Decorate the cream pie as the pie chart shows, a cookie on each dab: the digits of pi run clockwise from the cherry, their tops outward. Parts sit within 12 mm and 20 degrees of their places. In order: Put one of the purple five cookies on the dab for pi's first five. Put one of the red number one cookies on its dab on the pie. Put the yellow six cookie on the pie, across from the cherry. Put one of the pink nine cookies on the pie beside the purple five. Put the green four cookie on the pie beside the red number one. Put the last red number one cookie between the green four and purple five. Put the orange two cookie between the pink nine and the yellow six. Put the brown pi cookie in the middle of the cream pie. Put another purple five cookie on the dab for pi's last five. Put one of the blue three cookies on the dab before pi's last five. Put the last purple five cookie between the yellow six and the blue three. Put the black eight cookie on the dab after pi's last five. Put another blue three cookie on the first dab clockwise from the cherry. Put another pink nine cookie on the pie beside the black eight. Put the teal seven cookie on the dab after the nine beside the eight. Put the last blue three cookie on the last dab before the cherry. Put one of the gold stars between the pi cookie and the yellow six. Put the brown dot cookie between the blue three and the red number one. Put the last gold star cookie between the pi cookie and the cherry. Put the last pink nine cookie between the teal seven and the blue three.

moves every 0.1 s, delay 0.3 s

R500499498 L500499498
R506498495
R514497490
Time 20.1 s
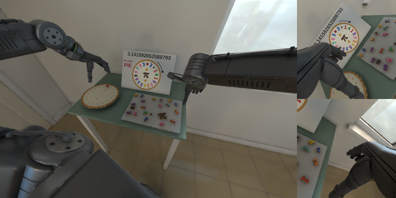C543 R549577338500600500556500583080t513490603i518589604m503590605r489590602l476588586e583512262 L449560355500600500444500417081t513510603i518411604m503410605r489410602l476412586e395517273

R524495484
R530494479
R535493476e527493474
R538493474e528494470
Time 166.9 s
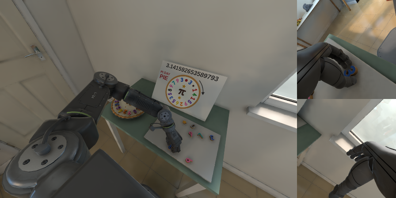C543 R636563283500600500556500583080t513490603i518589604m503590605r489590602l476588586e621527188 L533639307500600501440499580026t512480605i520441606m505441605r492466556l482467550e456564340

Lt500496500i500505500m500503500
Lt500494500i500507500m500505500
Lt500494500i500507500m500505500
Lt500494500m500506500
Lt500496499i499504499m500502499
Lt501493498i499505499m500503499r500500498l500499499
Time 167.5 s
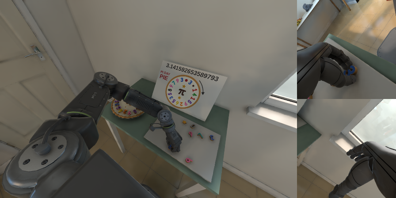C543 R636563283500600500556500583080t513490603i518589604m503590605r489590602l476588586e621527188 L533639307500600501440499580017t512475605i520447606m505445606r492466556l482467550e456564340

L499499500l501500498
L498491501500498500500t501493498i500505499m500504499r500500497
L497483505500495500500t500494499m500503499l500500498
L492477515500483500500t500495499r500500498e479484499
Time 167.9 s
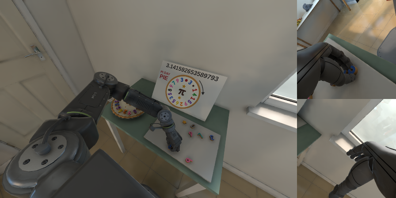C543 R636563283500600500556500583080t513490603i518589604m503590605r489590602l476588586e621527188 L533639307500600501440499580013t513473605i520449606m505447605r492466554l482467549e456564340

L487477525500471500500e466480497
L482483534500462499500i499503499r499499498l500499499e460480494
L480489538500459499500e459485491
L480493540500459499500
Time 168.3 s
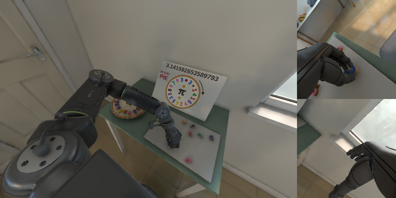C543 R636563283500600500556500583080t513490603i518589604m503590605r489590602l476588586e621527188 L531633312499600501428499569013t512474605i521450606m505447605r492466552l482467547e449559340

L480493541499459500500t501494498
L479493541500458500500
L479491541500458500500
L480490540500458500500t501493498
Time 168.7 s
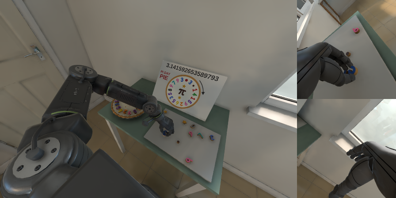C543 R636563283500600500556500583080t513490603i518589604m503590605r489590602l476588586e621527188 L526630323500600500405500533013t512474605i520450606m505447605r491465551l482466546e439555337

L480490540500458500500i499504498
L480490541501458500500r500500499l500500499
L479490541501458500500
L479491541501458500500
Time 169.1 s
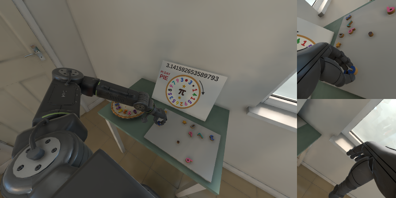C543 R636563283500600500556500583080t513490603i518589604m503590605r489590602l476588586e621527188 L519627338500600499401499483013t512474604i520449606m505447605r491465551l482466546e428555332

L480493541501457500500
L480495542501457500500e505499503
L480497542501458501500
L479499542500458501500
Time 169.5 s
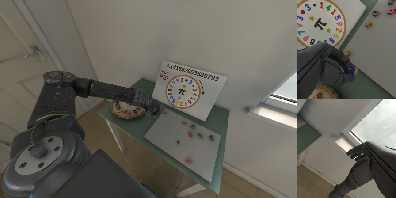C543 R636563283500600500556500583080t513490603i518589604m503590605r489590602l476588586e621527188 L512624352500600499422499438013t512474604i520449605m505447605r491465550l482466545e422556329

L479499542500458501500
L479500541501458501500
L480499541501458501500
L480500541501458501500e525502512
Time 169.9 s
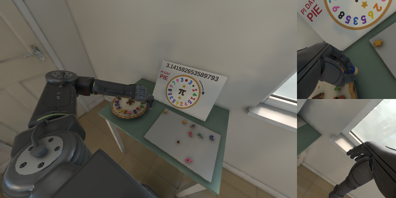C543 R636563283500600500556500583080t513490603i518589604m503590605r489590602l476588586e621527188 L504623369500600499467499405013t512474604i520449605m505447605r491465550l482466545e425556331

L480500541500457500500e529501513
L480501540500458500500e533496514
L481503539500459501500e539490515
L484506533500464501500e540488514
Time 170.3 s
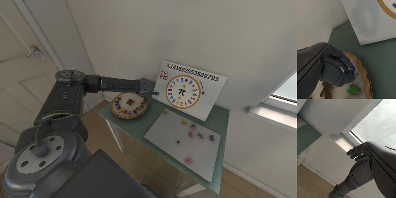C543 R636563283500600500556500583080t513490603i518589604m503590605r489590602l476588586e621527188 L498623382500600499511499401013t512474604i520449605m505447605r491465550l482466545e430557333

L488507525501471501500e538490512
L493505514501481501500e525493506
L496502506
Lt501494499i500503500
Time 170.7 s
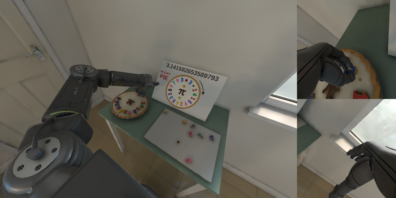C543 R636563283500600500556500583080t513490603i518589604m503590605r489590602l476588586e621527188 L491625395501600499558499418013t512474604i520449605m505447605r491465550l482466545e443553338

hold
hold
Lr500500501l501500501
hold
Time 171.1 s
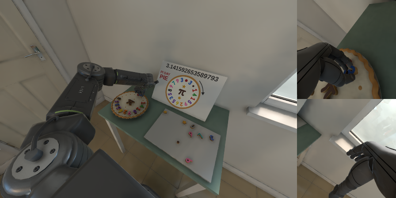C543 R636563283500600500556500583080t513490603i518589604m503590605r489590602l476588586e621527188 L490626397500600500564500423013t513474605i520449606m505447605r491465550l482466545e447553339

L500499499
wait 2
L500505498500499500500
L500510498e508501502
L499512499500498500500e510500502
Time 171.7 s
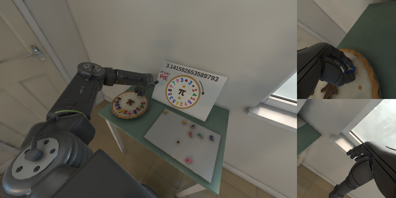C543 R636563283500600500556500583080t513490603i518589604m503590605r489590602l476588586e621527188 L490626397500600500564500423013t513474605i520449606m505447605r491466551l482466546e447553339

L499510500e509501502
L499508499e506502501
L499506498
L500503499
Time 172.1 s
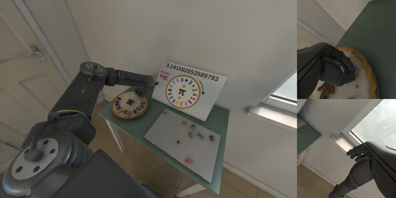C543 R636563283500600500556500583080t513490603i518589604m503590605r489590602l476588586e621527188 L490629397500600500565500424013t513474605i520449606m505447605r491466551l482466546e448553339

hold
hold
hold
hold
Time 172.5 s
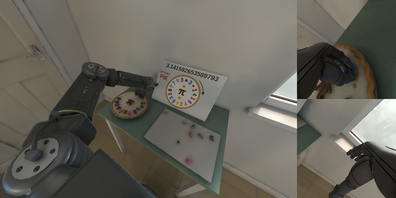C543 R636563283500600500556500583080t513490603i518589604m503590605r489590602l476588586e621527188 L490632397500600500566500425013t513474605i520449606m505447605r491466551l482466546e449554340

L499499499t500497499i500502499m500501499
L499498499t500501500i500501500m500501500
L499497499i500499500m500499500
Lt500501500i500498500m500498500
L499497499t500502500i500497500m500497500
L500497499t500503500i500496500m500497500
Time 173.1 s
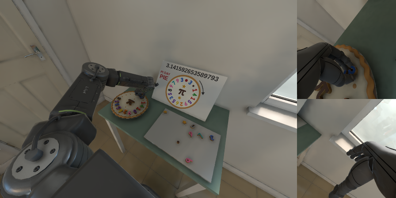C543 R636563283500600500556500583080t513490603i518589604m503590605r489590602l476588586e621527188 L490631397500600500566500425015t512475605i520449606m506447605r491465551l482466546e449554340

L500494499t500503500i500494500m500497500r500500502l500500501
L500491499i500496500m500499500r500501502
L499486499i500498499r500501503l500500501
L500483497l500500501
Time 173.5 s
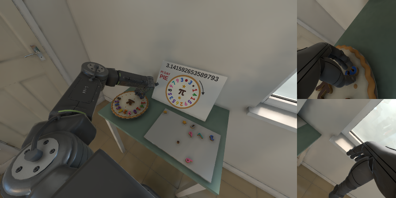C543 R636563283500600500556500583080t513490603i518589604m503590605r489590602l476588586e621527188 L490630397500600500566500425021t512478605i520445606m506444605r491466551l482466546e449553340

L506483487500503500500r500500502l500500501e499484499
L514486474500507500500l500500501e498483499
L524491458500512500500r500500501l500500501e499484499
L531495446500515500500i500501500e505484500
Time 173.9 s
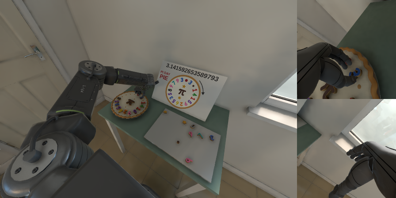C543 R636563283500600500556500583080t513490603i518589604m503590605r489590602l476588586e621527188 L491625396500600500565500424023t512479605i520443605m506443605r492467554l482466548e448550339

L535497438500517500500e512484501
L538498434500518500500e520479501
L538499433499518500500e526481501
L538500433499518500500e534480501
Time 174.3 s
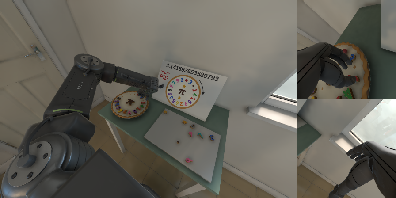C543 R636563283500600500556500583080t513490603i518589604m503590605r489590602l476588586e621527188 L499623382500600501554500416023t512479605i520443605m506443605r492467555l482466549e447546339

L538500433499518500500e543478499
L538500432499519500500e550478497
L538500432499519500500e558477492
L538499432499518500500e561479488
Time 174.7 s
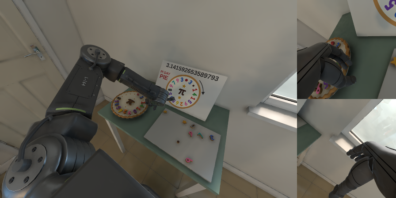C543 R636563283500600500556500583080t513490603i518589604m503590605r489590602l476588586e621527188 L512623360500600501535501406023t512479605i520444605m506443605r492467555l482466549e455539340

L538500432499518500500e567480481
L538500432499518500500e567483476
L538500432499519500500e564488473
L537500433499519500500e561493469
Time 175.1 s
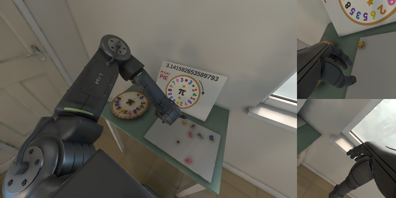C543 R636563283500600500556500583080t513490603i518589604m503590605r489590602l476588586e621527188 L526623337500600501514501401023t512479605i520444605m506443605r492467555l482466549e474531338

L537502433499518500500e557501468
L536505434499518500500e552510469
L533513440499517499500e541528480
L527521450499516499500e534536484
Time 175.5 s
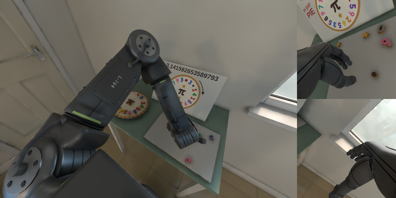C543 R636563283500600500556500583080t513490603i518589604m503590605r489590602l476588586e621527188 L541623311499600501489500401023t512479605i520444605m506443605r492467555l482466549e501526326

L519525466499512499500e523536491
L511524480500509499500e515529494
L504516491
L500508496
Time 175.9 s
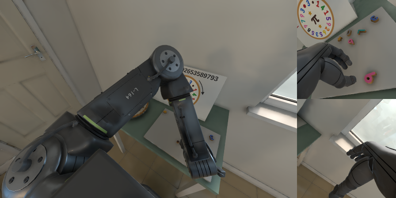C543 R636563283500600500556500583080t513490603i518589604m503590605r489590602l476588586e620527189 L551629293499600500471500404023t512479605i520444605m506443605r492467555l482466549e514536319

hold
hold
hold
hold
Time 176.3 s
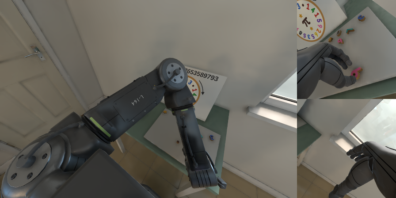C543 R635563283500600500556500583080t513490603i518589604m503590605r489590602l476588586e620527188 L552633291500600500466500406023t512479605i520444605m506443605r492467555l482466549e516541318

hold
L498500500
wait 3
L498505501t500503500i500497500m500497500
L497510501
L497513501
L498512500
L499509500
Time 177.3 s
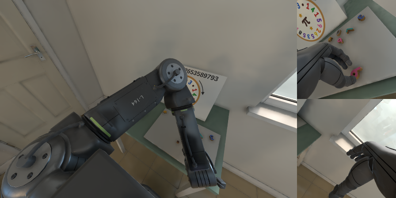C543 R636563283500600500556500583080t513490603i518589604m503590605r489590602l476588586e620527188 L552634291500600500467500406023t512479605i520443605m506443605r492467555l482466549e516541318

L499507499
hold
hold
hold
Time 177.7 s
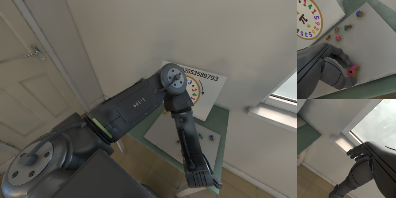C543 R636563283500600500556500583080t513490603i518589604m503590605r489590602l476588586e620527188 L552638291500600500467500406028t512482605i520441605m506440605r492467555l482466549e517545318

hold
Lt501493500i500504500m500505500l501501501
hold
Lt500493500i500504500m500505500
Lt500496500i499504500m500505500
